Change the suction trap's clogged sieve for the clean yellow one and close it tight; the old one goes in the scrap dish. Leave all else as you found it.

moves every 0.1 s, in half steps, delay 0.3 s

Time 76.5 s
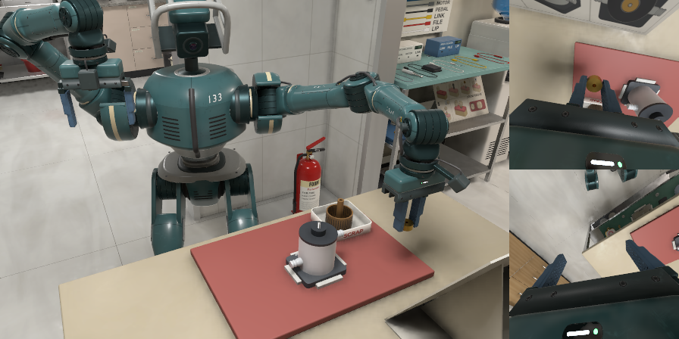C530 R414590455499600500600500510110e358553501 L570631422500600500411500454027e560587495

L413494496500392500500
L412498498500392502500
L412498498500392502500
L415500496500394500500
L423506496500404500500
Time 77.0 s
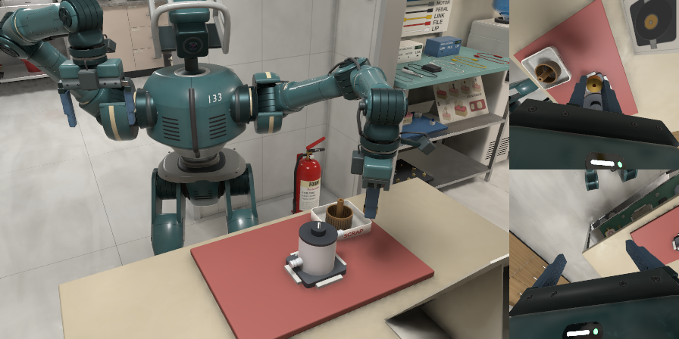C530 R414590455499600500600500510110e358553501 L549623420501600500487501401027e554578494

L439510498500420502500
L467508499500454502500
hold
hold
hold
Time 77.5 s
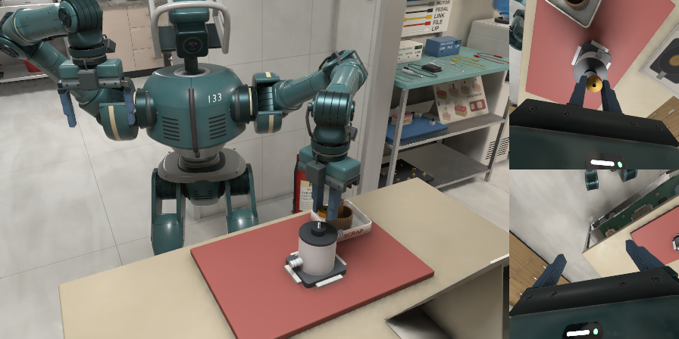C530 R414590455500600500600500510110e358553501 L528624419500600500569500428027e547573492

L501506502
L501512502
L501516502
L500516500
L500516500
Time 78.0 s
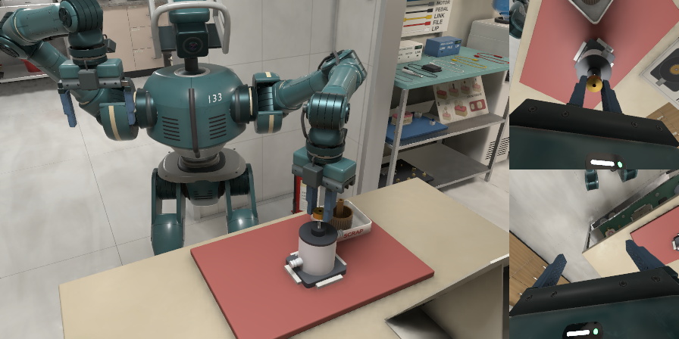C530 R414590455500600500600500510110e358553501 L527625419500600500574500433027e547573492

L500520500
L500522500e498500500
hold
hold
hold
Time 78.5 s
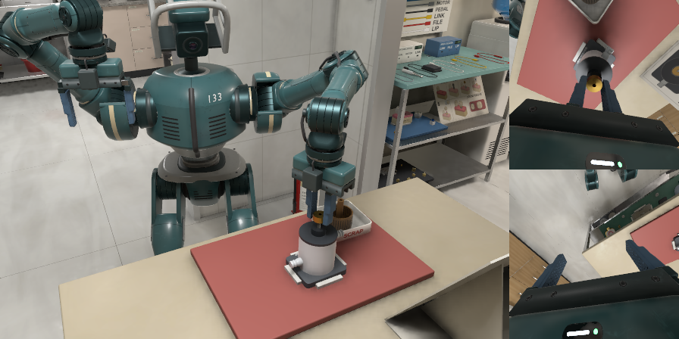C530 R414590455500600500600500510110e358553501 L527627420500600499574499433027e548574492

L500508500
L500494500
L500488500502500500500
L498484500
hold
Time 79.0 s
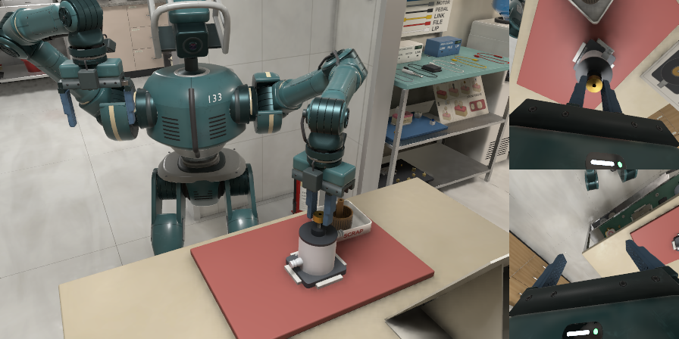C530 R414590455500600500600500510110e358553501 L527627420500600499574500433027e548573492

hold
hold
L502502500
L502508500
L500512500
